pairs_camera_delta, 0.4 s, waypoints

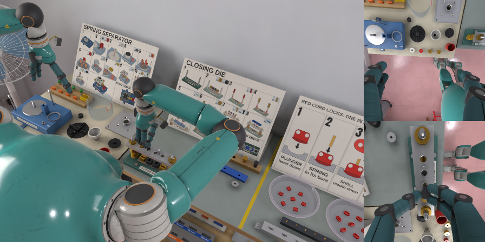R -120 69 1138, -2 72 69, -49 60 -64, 8, tips 0 -13 145, 12 13 146, -12 11 147. L -433 -130 1066, -2 71 70, 87 36 -33, 126, tips 0 75 145, 12 -74 147, -12 -74 147. Base. Camera 1794, 3 -71 -70

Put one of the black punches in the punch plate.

R: position x=+0 y=+8 z=+10 rotation rx=+0.5 ry=-0.2 rz=+0.2 grip=-8 thumb thumb_x=+0 thumb_y=+7 thumb_z=-3 index index_x=+0 index_y=-5 index_z=-2 middle middle_x=+0 middle_y=-6 middle_z=-2 | L: position x=+0 y=+0 z=+1 rotation rx=-0.2 ry=-0.1 rz=+0.2 | base forward=+0 left=-1 turn_left=+0.0
